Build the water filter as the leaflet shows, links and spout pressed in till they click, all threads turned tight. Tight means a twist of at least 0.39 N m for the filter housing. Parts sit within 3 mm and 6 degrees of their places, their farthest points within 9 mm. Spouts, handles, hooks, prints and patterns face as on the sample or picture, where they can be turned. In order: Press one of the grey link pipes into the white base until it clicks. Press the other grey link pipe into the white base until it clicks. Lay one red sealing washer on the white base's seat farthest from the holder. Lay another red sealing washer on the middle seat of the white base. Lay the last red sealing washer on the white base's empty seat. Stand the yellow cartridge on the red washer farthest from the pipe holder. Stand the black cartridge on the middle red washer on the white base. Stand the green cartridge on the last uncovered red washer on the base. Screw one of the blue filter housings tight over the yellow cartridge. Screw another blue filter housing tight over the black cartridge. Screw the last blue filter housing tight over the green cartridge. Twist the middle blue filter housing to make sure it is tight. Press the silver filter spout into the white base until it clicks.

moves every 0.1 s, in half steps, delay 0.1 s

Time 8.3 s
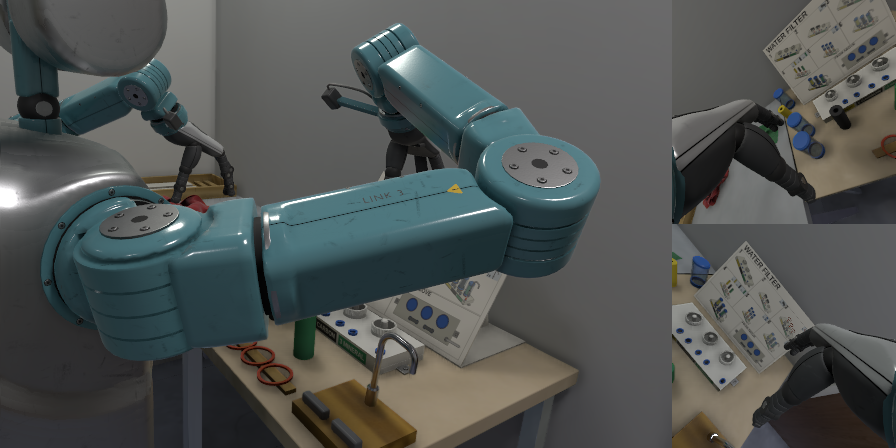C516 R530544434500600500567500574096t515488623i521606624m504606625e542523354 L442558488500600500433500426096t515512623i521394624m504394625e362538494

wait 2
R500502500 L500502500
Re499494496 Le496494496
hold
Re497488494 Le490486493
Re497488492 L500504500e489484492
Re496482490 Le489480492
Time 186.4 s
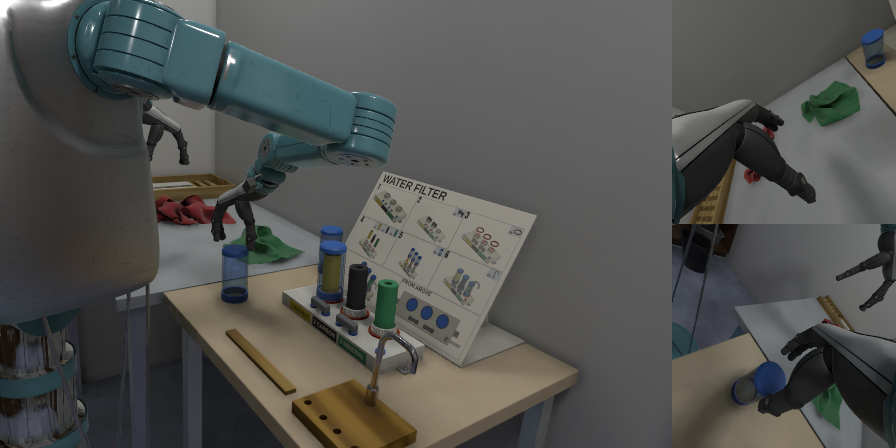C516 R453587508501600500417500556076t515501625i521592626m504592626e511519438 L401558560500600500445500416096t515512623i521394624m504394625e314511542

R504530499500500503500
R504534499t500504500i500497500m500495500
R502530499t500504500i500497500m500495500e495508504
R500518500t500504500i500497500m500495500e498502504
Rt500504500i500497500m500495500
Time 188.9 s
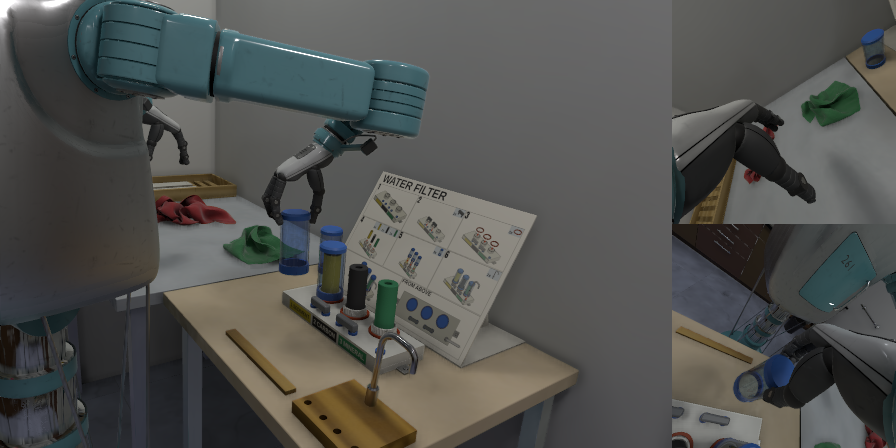C516 R488563480499600501407499462047t515514624i521576625m504575625e518507424 L401558560500600500445500416096t515512623i521394624m504394625e314511542

R598466503497440500500e489470546
R595478513497444500500e484458555
R589492521499450498500e479458561
R562512518500466497500e482474552
R533528510499484496500e487496530
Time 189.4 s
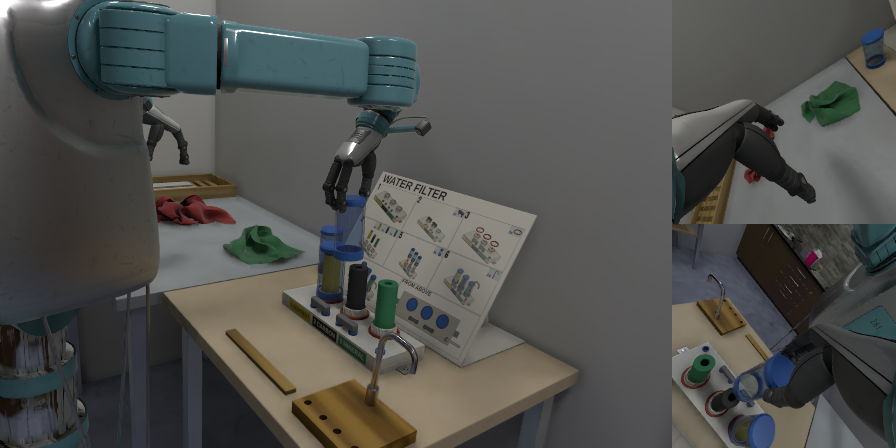C516 R513556481498600500438498421047t515514624i521576625m504575625e515498436 L402558560500600500445500416096t515512623i521394624m504394625e314511542

R514522505
hold
hold
R500500500
hold
hold
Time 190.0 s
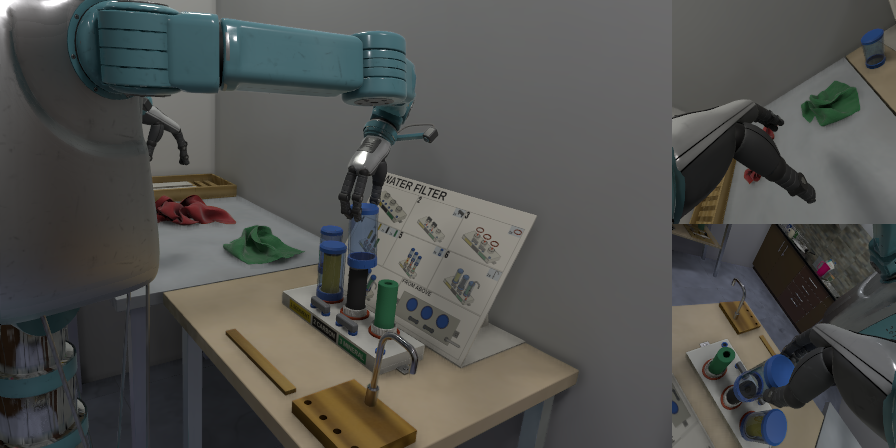C516 R518560483500600499444499417047t515514624i521576625m504575625e514498440 L401558560500600500445500416096t515512623i521394624m504394625e314511542

R502518499505500506500
R502538499507500512500
R502558499506500511500
R500570500
R500574500
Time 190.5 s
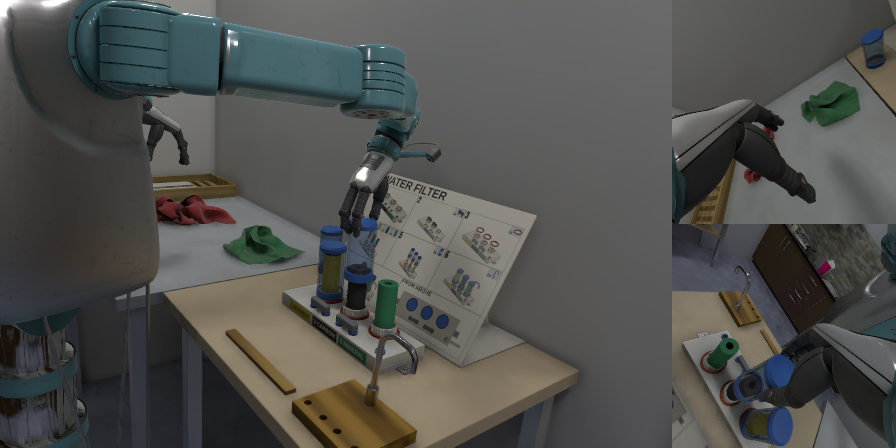C516 R518569482493600503444499417047t515514624i521576625m504575625e513502440 L402558559500600500445500416096t515512623i521394624m504394625e314511541

R500570500
R500556500e489522516
R500536500
R500516500
hold
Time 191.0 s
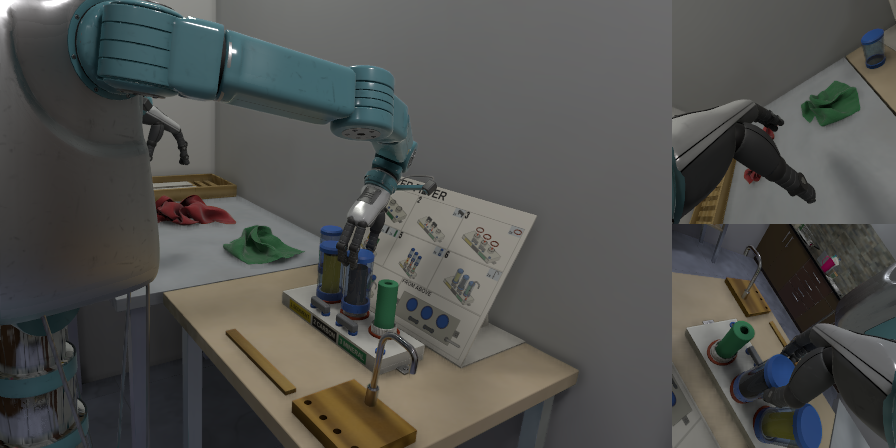C516 R518583483493600503444499417047t515514624i521576625m504575625e511510443 L401558560500600500445500416096t515512623i521394624m504394625e314511542

hold
hold
R499508498500520500500
R499508498500546500500
R499508498500576500500
R497508500500600500500
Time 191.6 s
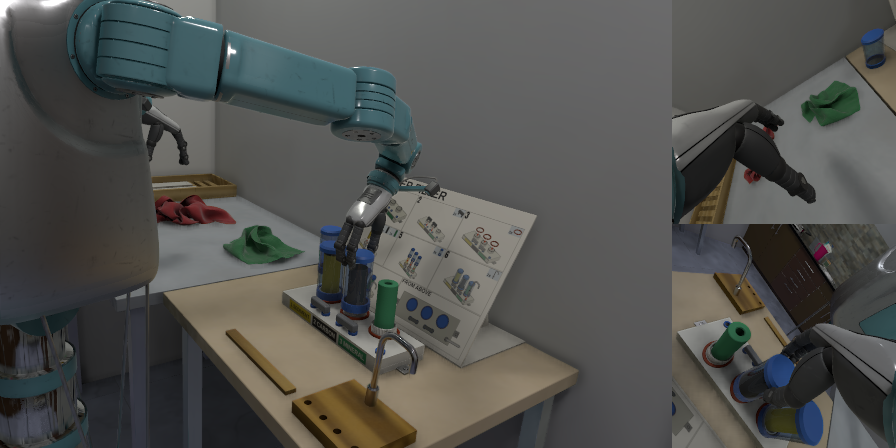C516 R518583483494600504432499427046t514514624i521576625m504575625e512511441 L401558559500600500445500416096t515512623i521394624m504394625e314511542

R497508500500612500500t505542487i499473492e532500413
R498508501500614503500e529494403
R498508501500614503500e524492396
R498508501500614500500e517490389
R498508501500614500500e509486396
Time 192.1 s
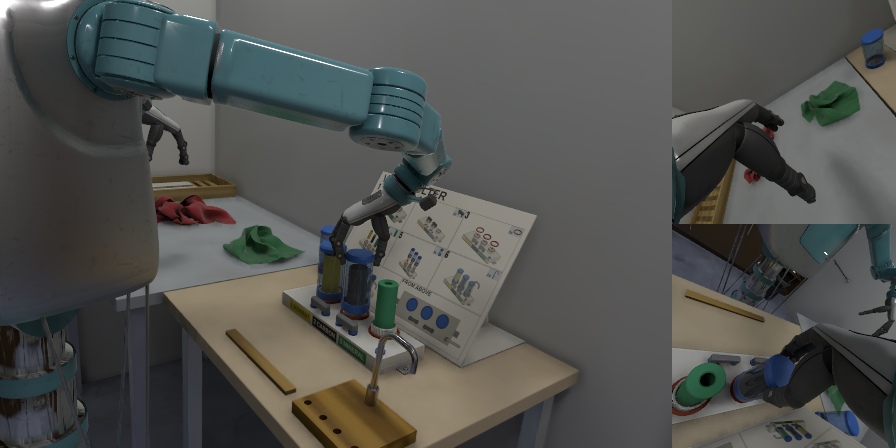C516 R517583483500600507401499515046t515514624i522576625m504575625e519510419 L401558559500600500445500416096t515512623i521394624m504394625e314511542

R500508500501610502500e503480408
R501508502501592502500e500478437
R500508500501574502500e499480458
R500508500501564502500e499478476
R500508500498560501500e499484486
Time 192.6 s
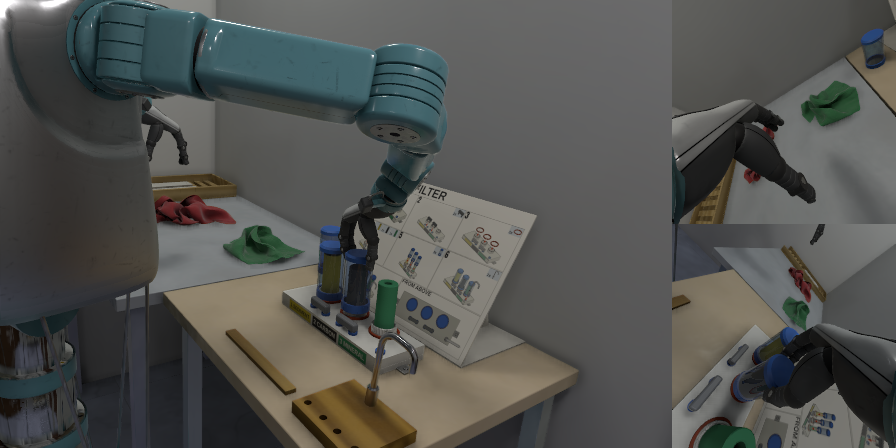C516 R517584483506600505449499586046t515514624i522576625m504575625e520505399 L401558559500600500445500416096t515512623i521394624m504394625e314511542

R500508500498554501500
R500508500501552502500
R500508500501550502500
R500508500501552502500
R500508500498562501500
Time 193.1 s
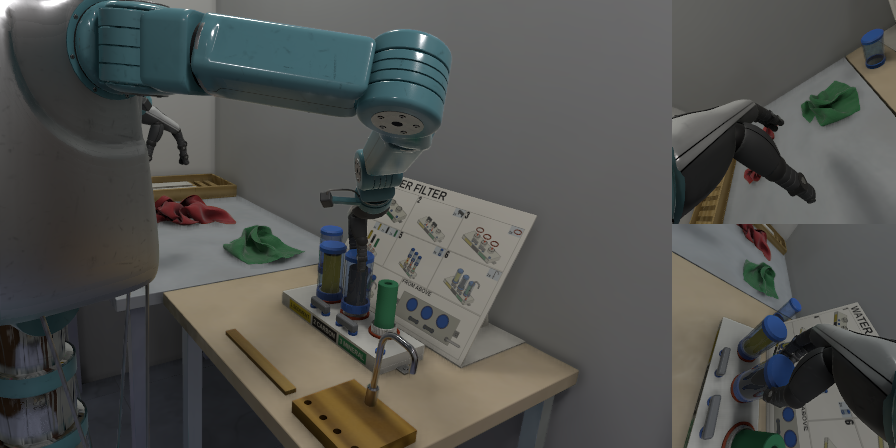C516 R518584484507600502496499600046t515514624i522576625m504575625e519502395 L401558559500600500445500416096t515512623i521394624m504394625e314511542

R501508502498574501500
R501508502500584500500
R503508500502598499500
R503508500502608499500
R503508500500614500500e498534590
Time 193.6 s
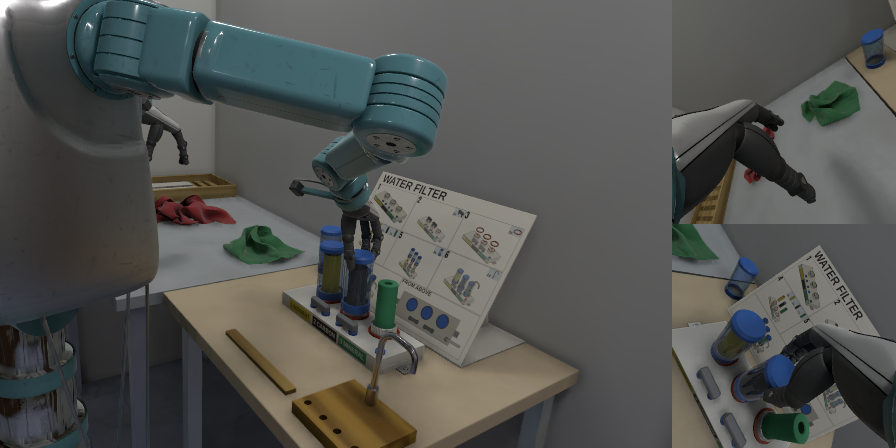C516 R518584484506600497561499579046t514514624i522575625m504575625e519509400 L401558559500600500445500416096t515512623i521394624m504394625e314511542

R504508499500616500500e491532597
R504508499500614500500e483532596
R503508498500614500500e477534588
R503508498499616498500e473534581
R503508498497612500500t507542487i498473492m501486496e473524573
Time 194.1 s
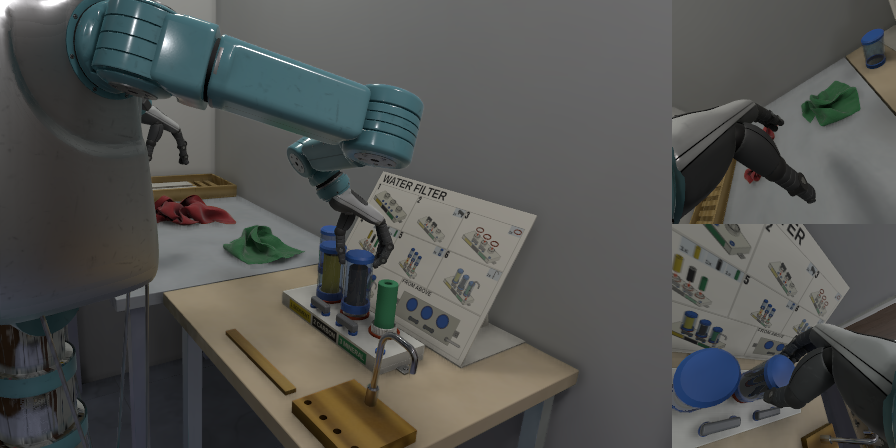C516 R518584483500600494599499488046t514514624i522575625m504575625e517517423 L401558559500600500445500416096t515512623i521394624m504394625e314511542

R500508497498596501500e480500560
R500508497500574500500e488484544
R500508497499544498500e492488526
hold
hold
